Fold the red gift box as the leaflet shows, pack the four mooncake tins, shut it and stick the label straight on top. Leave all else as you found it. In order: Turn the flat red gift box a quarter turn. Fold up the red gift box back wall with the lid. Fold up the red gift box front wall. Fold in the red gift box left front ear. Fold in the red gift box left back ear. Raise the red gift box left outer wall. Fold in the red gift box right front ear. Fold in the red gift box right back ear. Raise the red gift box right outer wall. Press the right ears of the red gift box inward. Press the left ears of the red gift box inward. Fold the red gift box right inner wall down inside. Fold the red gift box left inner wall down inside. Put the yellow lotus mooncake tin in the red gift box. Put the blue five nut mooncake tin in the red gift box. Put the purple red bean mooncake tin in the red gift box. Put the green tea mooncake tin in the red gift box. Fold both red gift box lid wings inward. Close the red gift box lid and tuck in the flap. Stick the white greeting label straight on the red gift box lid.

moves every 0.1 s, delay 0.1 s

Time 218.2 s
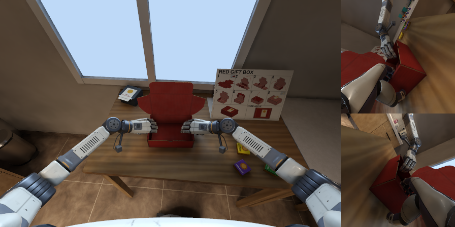C550 R530666357478589541403476500078t519500623i521599624m504588625r487586622l472588610e609614274 L473666358522588541403524500028t519472623i521425625m504432625r487431622l472429609e398617272 E500550

R510458497485506491500t496504501i500490501 L499446504484493507500i500506500
R528473492487506492500t497504501 L496445508483491503500
R544487484490504494500 L493442511484488498500t499500501
R554498477494502497500 L491441510485486493500
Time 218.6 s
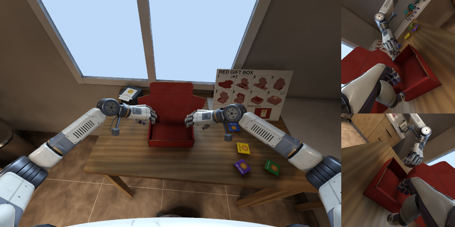C550 R540654353490596527401487510070t515504624i521589625m504589625r487589622l472591609e617604276 L472645359514596524403518485028t516475624i521431625m504432625r488431622l472429609e395608280 E500550

R556504474496501498500 L489444510487485491500
R557508474497501498500e530478468 L488449511487485490500
R555508477497501498500 L487461512488486490500
R556508478497501498500 L487473513487485490500
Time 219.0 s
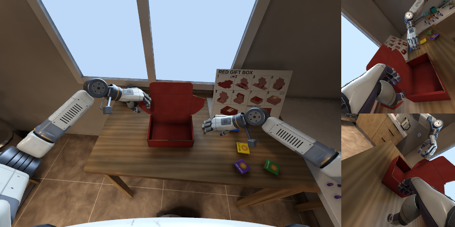C550 R561656344493597523401490512070t515504624i521589625m504589625r487589622l473591609e629596265 L468625364523597511411525463028t515475625i521431625m504432625r488431622l472429609e393602285 E500550

R556508477497501498500 L487484513488485490500
R557508475498501498500 L488490512488485490500
R557508476498501498500 L488494511488485490500
R556507476497501498500 L488497511488485490500
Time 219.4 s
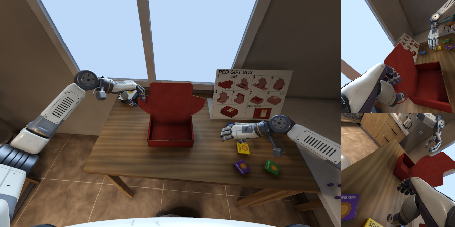C550 R580658336496598520401493513069t515504624i521589625m504589625r487589622l473591609e635589256 L464620367533594502422528444028t515475625i521431625m504432625r488431622l472429609e392601284 E500550

R544506482 L487500512488485491500
R525504490 L487502512488485491500
L488503512488485491500
R500500500 L487504512488485490500
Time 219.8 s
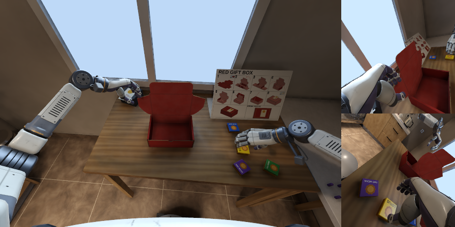C550 R594660330497598518401494514069t515504624i521589625m504589625r487589622l473591609e639582249 L459620372547588494441526423028t515475625i521431625m504432625r488431622l472429609e391602284 E500550

L487505512488485490500e497500497
L487508511488485490500
L487510511488485491500
L487513510487485490500
